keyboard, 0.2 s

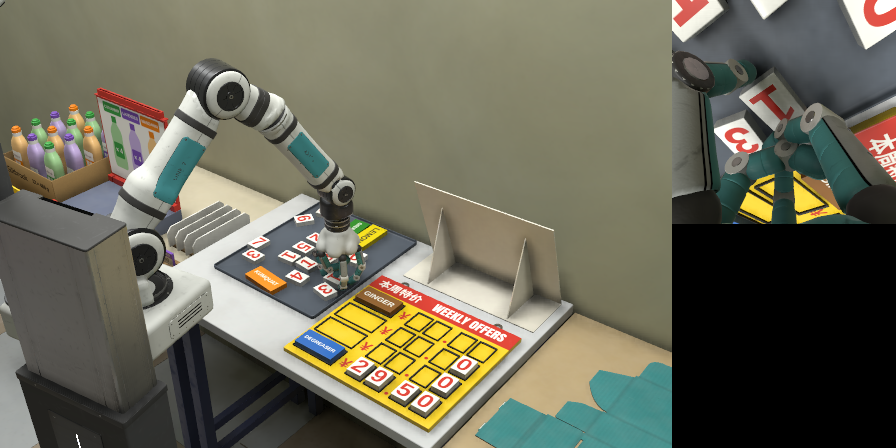R -32 1152 1632, 0 100 0, 75 0 -67, 52, tips 0 -49 147, -14 4 118, 15 21 147, -16 22 147, 20 7 91. Base. Camera 1173, -2 52 85, 100 4 0

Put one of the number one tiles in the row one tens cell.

> x11 thumb 0 2 0 middle -2 -2 0 ring 2 -2 0
